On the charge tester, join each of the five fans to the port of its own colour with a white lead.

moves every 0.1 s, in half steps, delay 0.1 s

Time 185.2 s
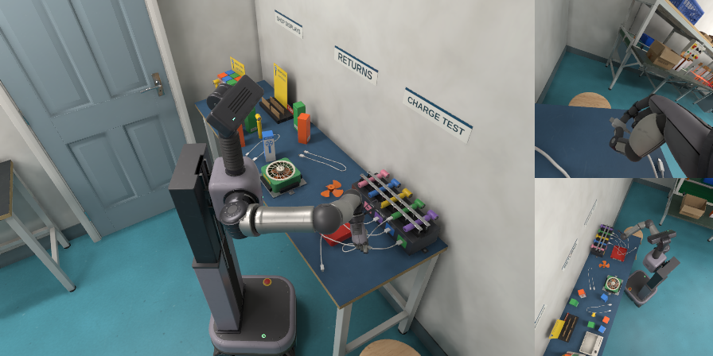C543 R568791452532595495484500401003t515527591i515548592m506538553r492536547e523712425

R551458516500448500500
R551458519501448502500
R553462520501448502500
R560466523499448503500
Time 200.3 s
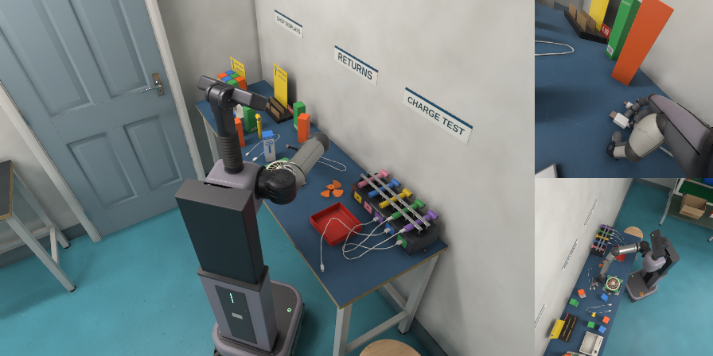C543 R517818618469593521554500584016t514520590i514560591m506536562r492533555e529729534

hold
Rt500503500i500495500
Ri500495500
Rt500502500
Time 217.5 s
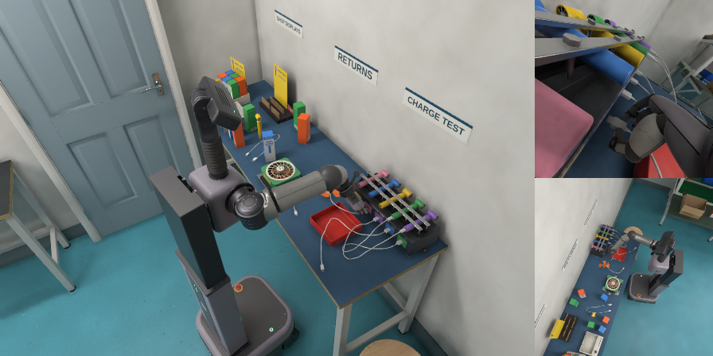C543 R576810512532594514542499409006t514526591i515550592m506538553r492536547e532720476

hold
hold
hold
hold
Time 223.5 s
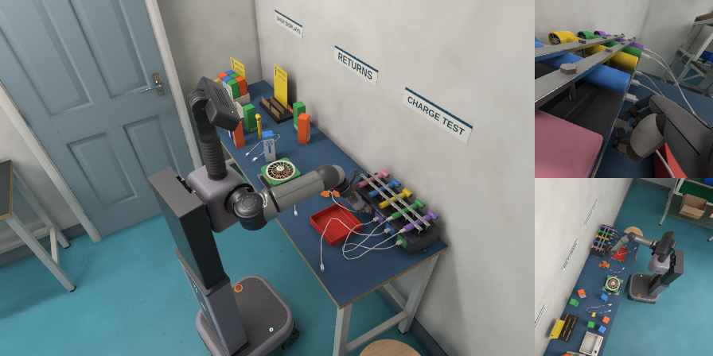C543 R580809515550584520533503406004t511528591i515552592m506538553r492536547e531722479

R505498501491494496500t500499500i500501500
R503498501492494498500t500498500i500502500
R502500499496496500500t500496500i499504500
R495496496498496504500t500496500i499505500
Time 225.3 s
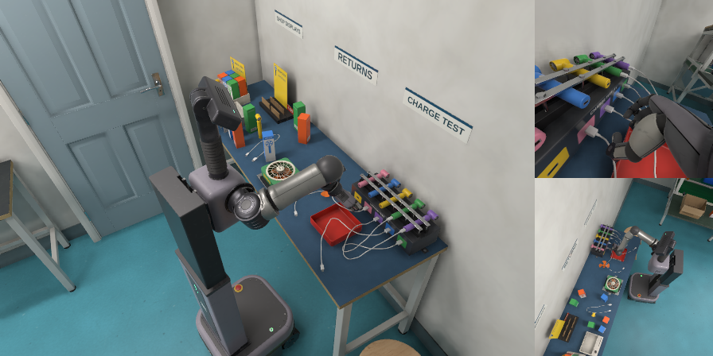C543 R568794509552581526545500411017t513519591i514560591m506537562r492534555e531704469

R475498473499528503500t501509497i501492497m500500498r500500498
R462498460499542505500t500504499i500497499m499500500r499500500
R457498454499548505500t501510497i501491497m500500498r500500498
R456498452499552505500t500497502i499503502m500500501r500500501
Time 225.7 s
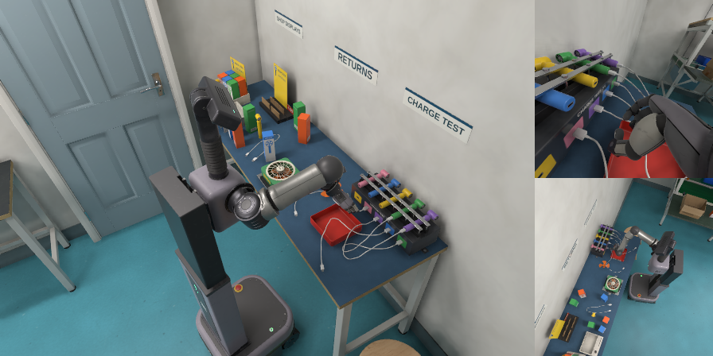C543 R564794504554582518532500405009t514524589i515555590m505537561r491534554e531705469

R457498451499552505500
R457498451499552505500t500494502
R457498451499552505500
R457498451500552507500
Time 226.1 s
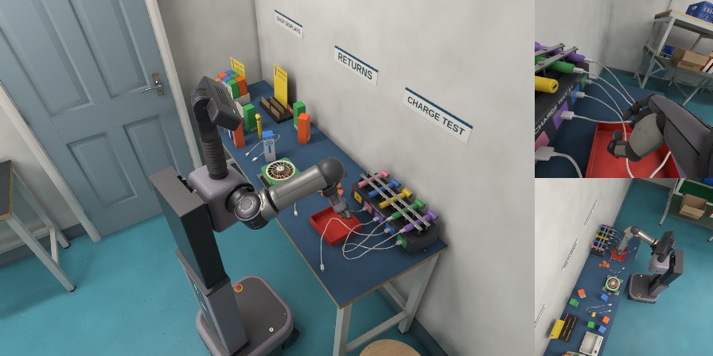C543 R558794496554584502504500400013t514522590i514558591m505537562r492534555e532705468

R457498451500552507500
R457498451500552507500
R457498451501552506500
R460498452501552506500
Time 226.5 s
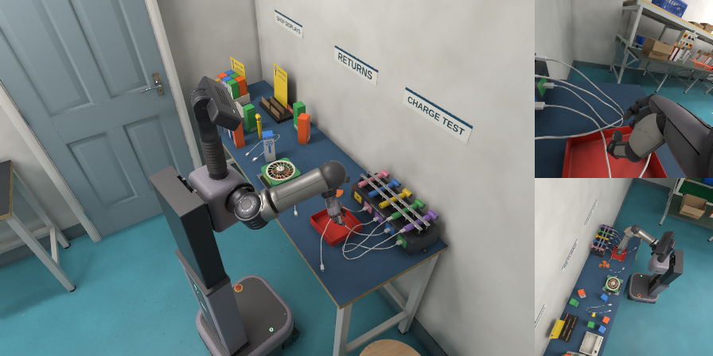C543 R551794488550586488476500403014t514521590i514558591m505537562r492534555e533706465

R460500452501552506500
R461502453501552506500
R461504453503552505500
R462508455503552505500
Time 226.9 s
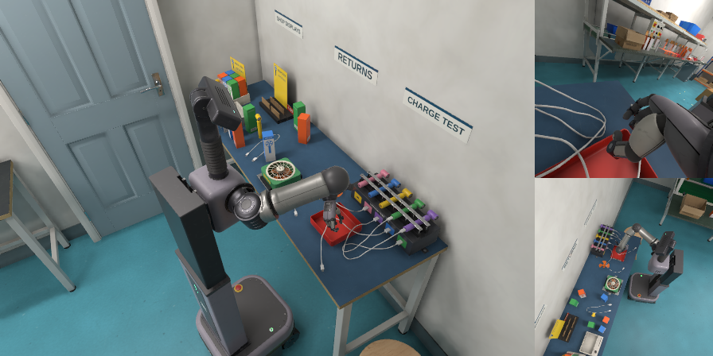C543 R545794480541588476449500414014t514521590i514558591m505537562r492534555e534707459

R464510454503550505500
R465512456503550505500
R466514457505550504500
R467518459505552504500
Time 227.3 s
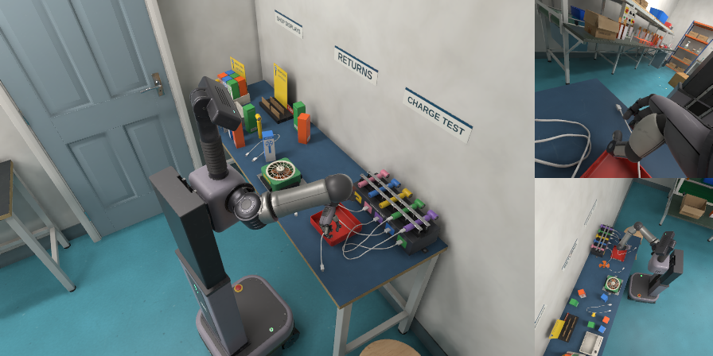C543 R539796472531589467428500431014t514521590i514558591m505537562r492534555e535709452

R468520461505552504500e503524438
R471524462505552504500e501526439
R472526463506552503500
R473530465505552501500
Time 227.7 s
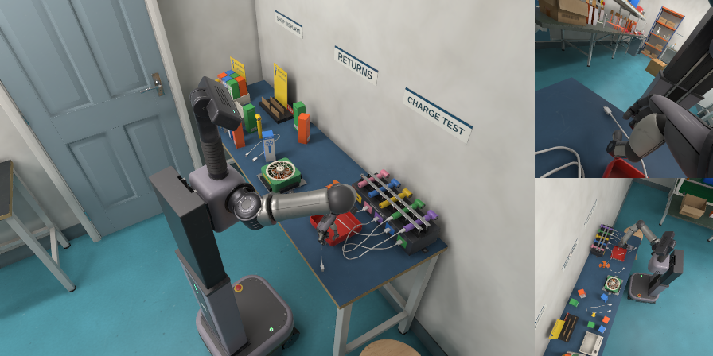C543 R534799465519591463411500454014t514521590i514558591m505537562r492534555e536712443

R473532465505552501500
R473532465505552501500
R473532465505550501500
R474532467507548500500
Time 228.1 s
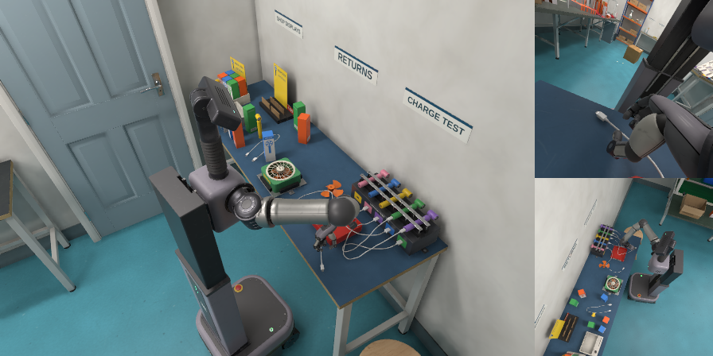C543 R530805460507592462402500481014t514521590i514558591m505537562r492534555e535715433

R476528470505544501500
R482520478504532500500
hold
hold
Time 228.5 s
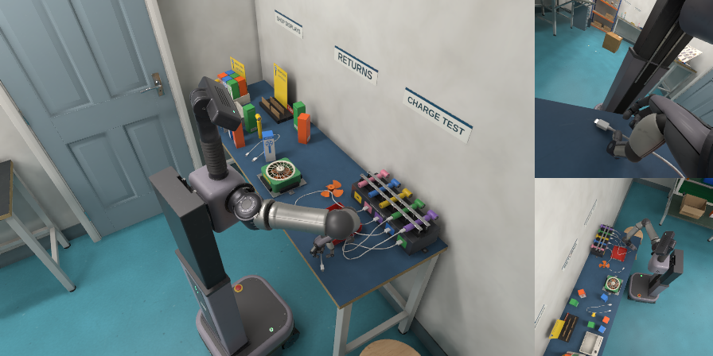C543 R526809455498593464400500503014t514521590i514558591m505537562r492534555e533718424

R498500501500502500500
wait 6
R500500500
hold
hold
hold
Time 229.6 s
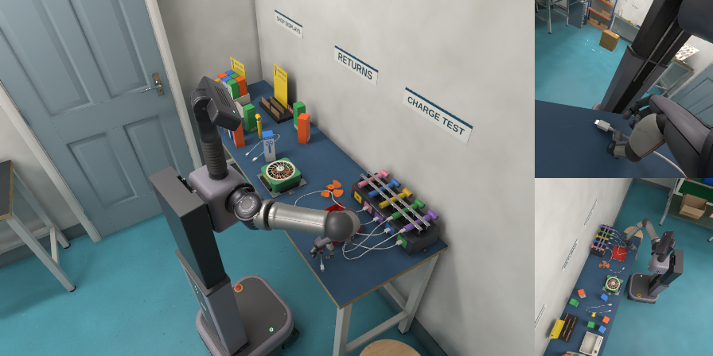C543 R526809455498593464400500505014t514521590i514558591m505537562r492534555e532719423

R495508491500488500500
R494520482500474500500
R492532475500464500500
R494536474499462498500
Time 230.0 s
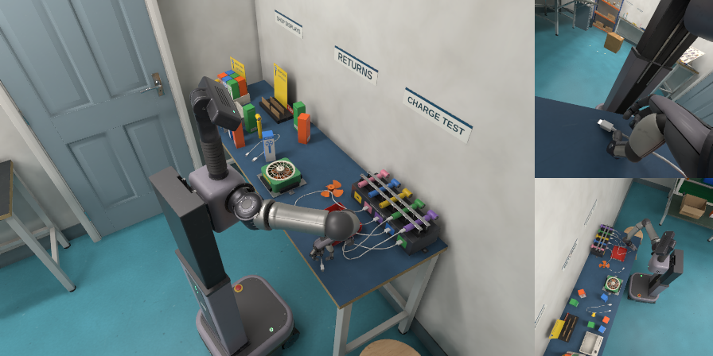C543 R526811453500593464400499498014t514521590i514558591m505537562r492534555e532719423

R495538480499470498500
R496534489
R497524495
hold
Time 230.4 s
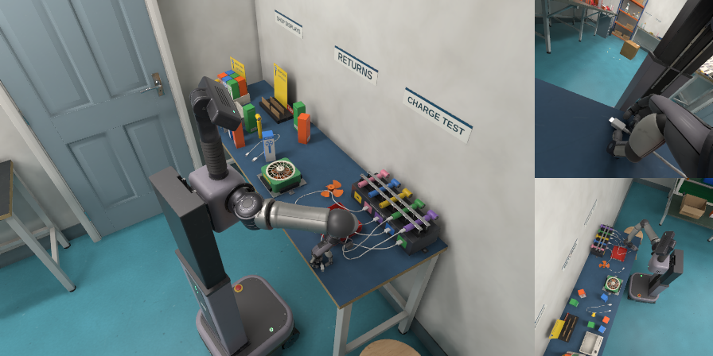C543 R525817450506593464402500482014t514521590i514558591m505537562r492534555e534721427

hold
hold
Rt500504500i500496500
R498498501t500505500
Ri500496500
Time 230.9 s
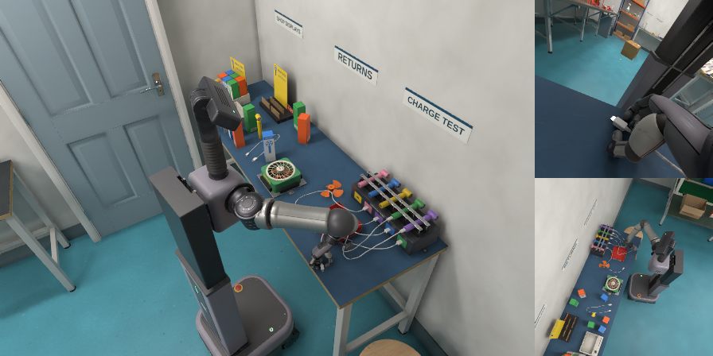C543 R525818450507593464402500482013t514521590i514558591m505537562r492534555e534721428

Ri501496500
Ri501496500
Rt500501500i501496500
Rt500502500i500496500
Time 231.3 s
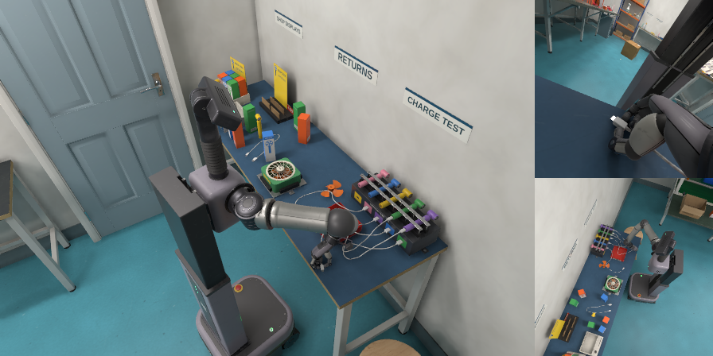C543 R525818450507593464402500482006t515526590i515552591m505537562r492534555e534721428

R500498500t500503500i500496500
Rt500499500i499500500
Rt500501499i500498499r500500499
Rt501502498i501497498m500500497r500500497
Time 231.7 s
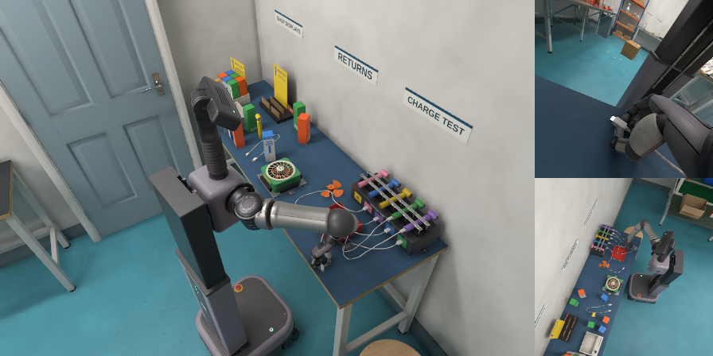C543 R525818450507593464402500482004t514527591i515550592m505537562r492534555e534721427

hold
Rt501504499i501496499
Rm500500497r500500498
R499486503500498500500t500506498i501494497r500500498
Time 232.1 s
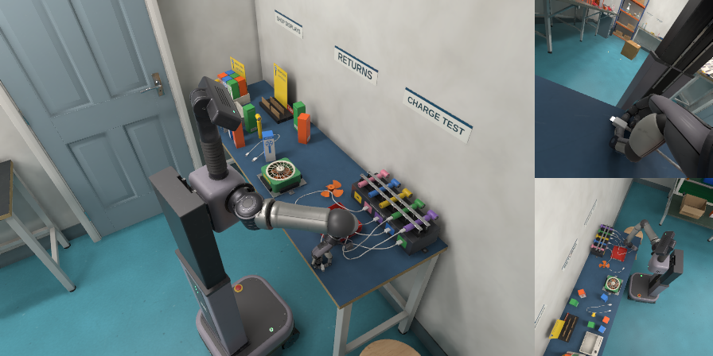C543 R525818450507593464402500482003t515527590i516549591m506537559r492534552e534721427

R500464504500496500500t501510496i502490495m500500497r500500498
R505442513500488500500t501511495i502490494m500500497r500500498
R512428525503478501500t501511495i501489494r500500498
R520430537503466501500m500500498r500501498
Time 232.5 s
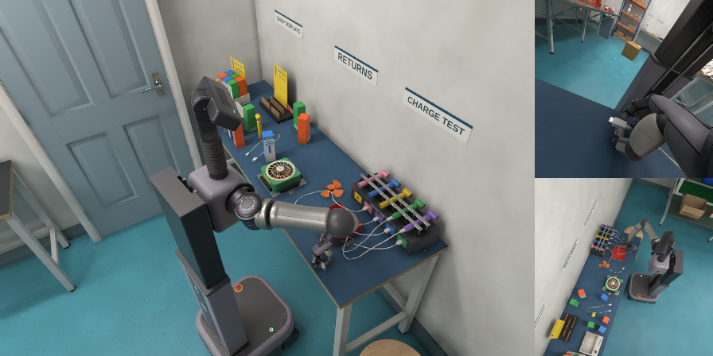C543 R526814450507593465402500480002t515528590i519548592m506537556r492534550e534719426

R525440546503456501500m500501498r500501498
R529454550501452502500t503511495
R530464552501450502500
R531470553501450502500r500501499
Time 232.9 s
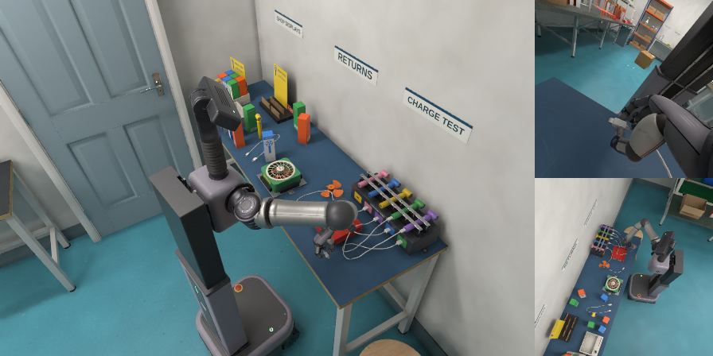C543 R530804457514594468408500460002t514528590i518548592m506538553r492535548e534714430

R530472554501450502500
R529472553501450502500
R530470552501450502500
R530470552501450502500
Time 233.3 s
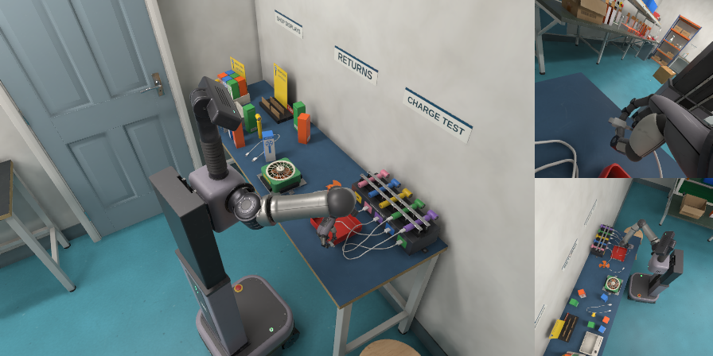C543 R535800465521594474422499437002t514528590i518548592m506538553r492536547e535711440

R531470553503450501500
R530472552503448501500e498488536
R530472552501448502500
R532472551501450502500t504511495
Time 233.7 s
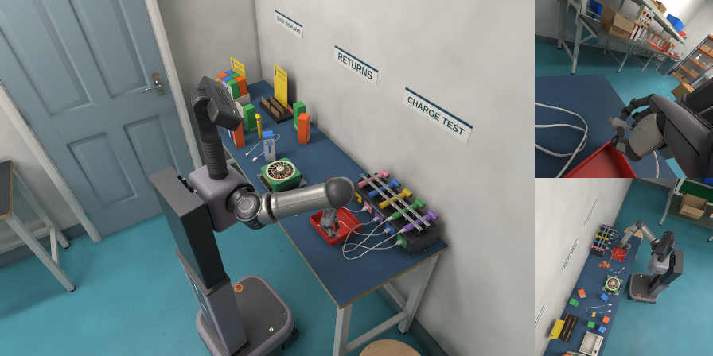C543 R540795474526595481443500418002t514528590i518548592m506538553r492536547e535708447

R532472551501450502500
R532470551501450502500
R530470552501450502500
R531470553501450502500
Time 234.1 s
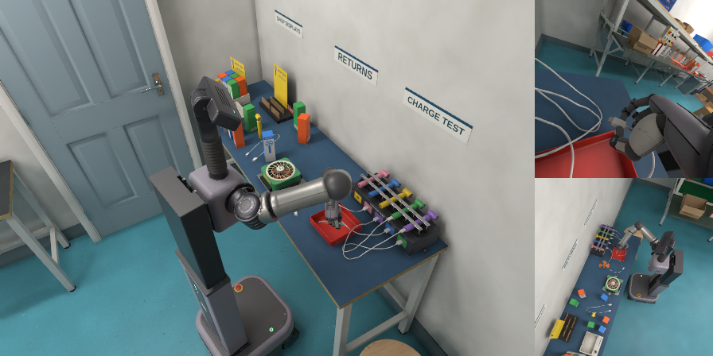C543 R546791482529595490468499405002t515528590i518548592m506538553r492536547e534706452

R531470553499450503500
R532472551499450503500
R532472551499450503500
R532472551501450502500
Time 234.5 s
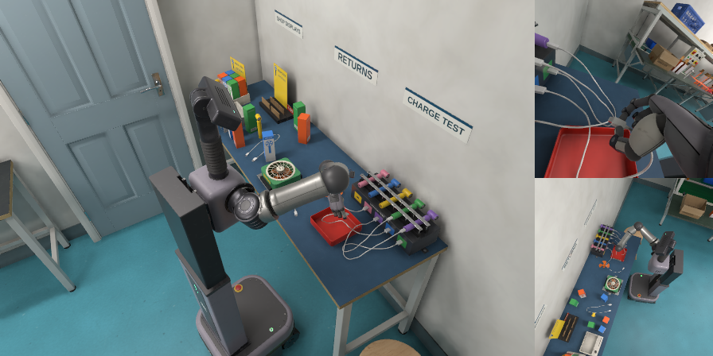C543 R551786490529596497494499400002t515528590i518548592m506538553r492536547e533703456

R531470553500448500500
R537474555500450500500
R543482558498450501500
R552500557499456503500
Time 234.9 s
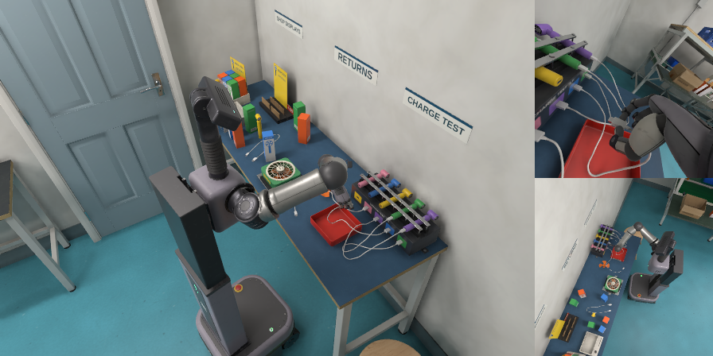C543 R557782498528596505522499403002t515528590i518548592m506538553r492536547e532700458

R565524555498468501500
R568540548500480500500
R565544540
R557538534t504512495i500489493
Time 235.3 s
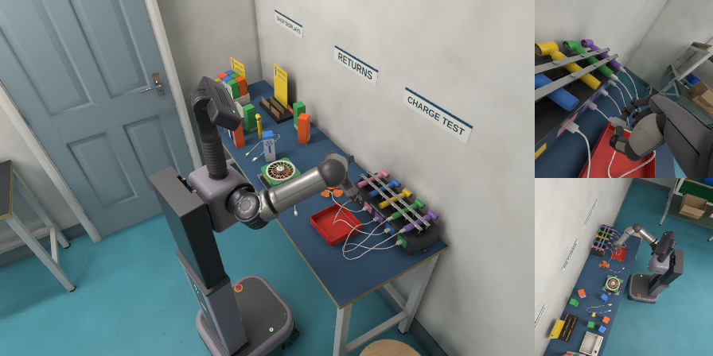C543 R566784507525596510541499409002t515528590i518548592m506538553r492536547e532703463

R547530526
R534520519
Ri502490494
hold
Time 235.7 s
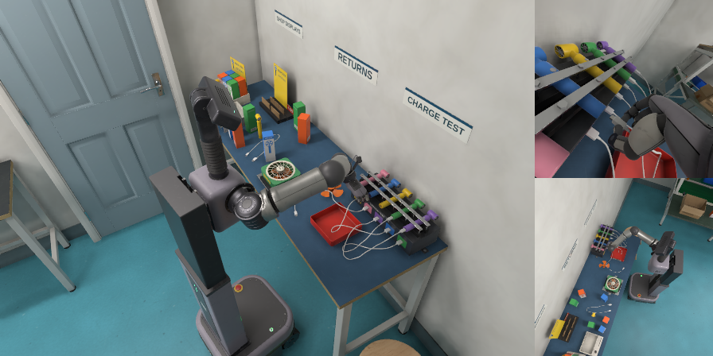C543 R575790512525596510543499410002t518528590i515548592m506538553r492536547e532709469

hold
Rt500511495
hold
hold
